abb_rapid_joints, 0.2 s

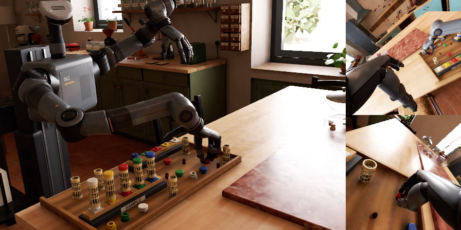R joints 60 36 -43 70 76 -65 -21, 716 -105 32, 0 0 -100, 57 82 0, 16, tips 16 30 124, 25 62 125, 6 61 124, -13 40 67. L joints 90 85 -51 105 -84 83 -150, 503 161 335, 0 0 -100, -97 26 0, 96, tips 17 13 122, 29 -106 123, 6 -107 125, -18 -107 121. Torso joints 654. Camera 1047 -1196 549, -37 88 -30, 93 37 -4
T_ROB_R: MoveAbsJ [60.2,36.1,-43.0,70.0,76.5,-65.0,-21.4], vmax, fine, tool0;
T_ROB_R: g_MoveTo 15.6;
T_ROB_R: Set_thumb [16.4,29.7,124.0];
T_ROB_R: Set_index [24.9,62.3,125.4];
T_ROB_R: Set_middle [5.6,61.2,124.5];
T_ROB_R: Set_ring [-13.1,40.5,66.5];
T_ROB_L: MoveAbsJ [90.1,84.6,-51.4,104.5,-84.0,83.4,-149.7], vmax, fine, tool0;
T_ROB_L: g_MoveTo 96.0;
T_ROB_L: Set_thumb [16.9,12.6,122.0];
T_ROB_L: Set_index [29.1,-106.0,123.5];
T_ROB_L: Set_middle [5.6,-106.9,124.6];
T_ROB_L: Set_ring [-18.0,-107.0,121.0];
Set_torso [654.1];

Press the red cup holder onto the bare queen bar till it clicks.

T_ROB_R: MoveAbsJ [60.2,36.1,-43.1,69.8,76.4,-64.9,-21.5], vmax, fine, tool0;
T_ROB_R: g_MoveTo 14.4;
T_ROB_R: Set_thumb [16.6,28.6,123.7];
T_ROB_R: Set_index [25.0,62.7,125.0];
T_ROB_R: Set_middle [5.6,56.2,124.5];
T_ROB_R: Set_ring [-13.3,40.2,66.2];
T_ROB_L: MoveAbsJ [90.1,84.5,-51.4,104.5,-84.0,83.4,-149.7], vmax, fine, tool0;
